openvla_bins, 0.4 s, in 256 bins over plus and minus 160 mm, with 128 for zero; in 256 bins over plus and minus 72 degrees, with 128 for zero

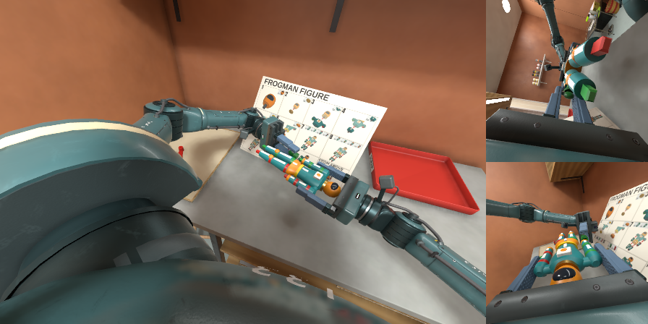R 179 42 489, -75 -49 44, 66 -53 54, 102. L 147 -27 549, 61 59 -53, -4 69 72, 21. Base. Head 47 44. Camera 525, 0 -72 -69

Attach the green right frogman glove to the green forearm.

128 128 128 128 128 128 212 130 132 124 128 129 129 2 128 128 128 128 128
